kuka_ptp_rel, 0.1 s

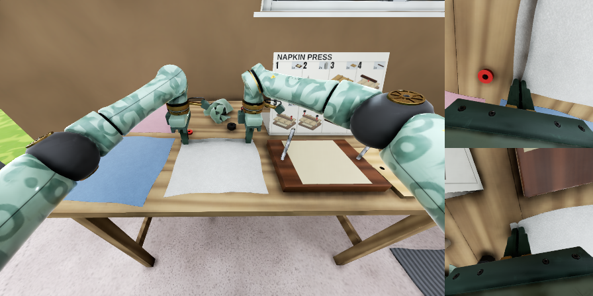R joints 116 13 -100 54 -113 106 -82, 685 -124 13, 0 -1 -100, -100 3 0, 2. L joints 102 9 -67 51 116 -127 -8, 690 111 13, 0 0 -100, -100 2 0, 2. Torso joints 142. Base. Head -3 41. Camera 246 -4 359, 75 -4 -66, -5 -100 0

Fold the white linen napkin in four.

R: PTP_REL {A1 0.57, A2 1.26, A3 0.29, A4 2.82, A5 -0.33, A6 -0.27, A7 1.69}
R: GRIP(4.7)
L: PTP_REL {A1 0.10, A2 1.26, A3 -0.23, A4 2.99, A5 0.90, A6 -0.50, A7 2.00}
L: GRIP(5.0)
